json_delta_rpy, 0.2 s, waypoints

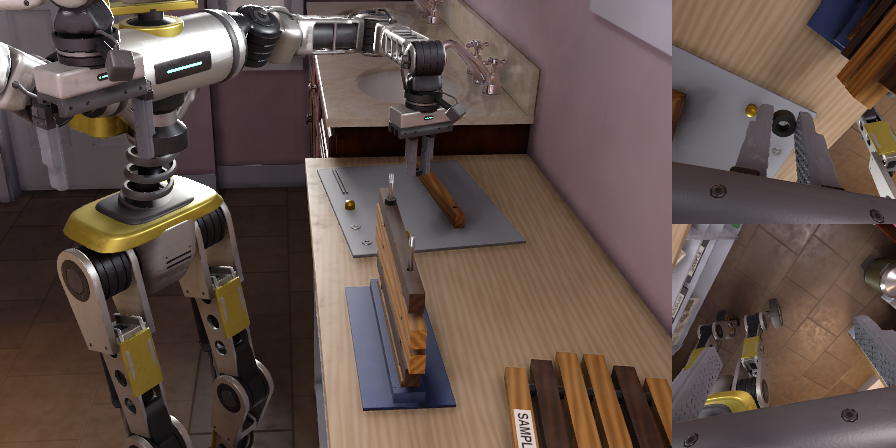R 336 -322 437, 0 0 -100, 0 -100 0, 110. L 357 337 221, -1 0 -100, -45 -89 0, 19. Base. Camera 1054 -799 778, -55 70 -46, 78 62 1

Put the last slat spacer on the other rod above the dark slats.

{"right": {"position": {"x": -0.2, "y": 0.6, "z": -0.3}}, "left": {"position": {"x": 38.9, "y": -33.0, "z": 10.0}, "rotation": {"roll": -0.1, "pitch": -0.4, "yaw": -9.2}, "grip": 0.13}, "base": {"forward": -0.4, "left": 0.0, "turn_left": 0.0}}
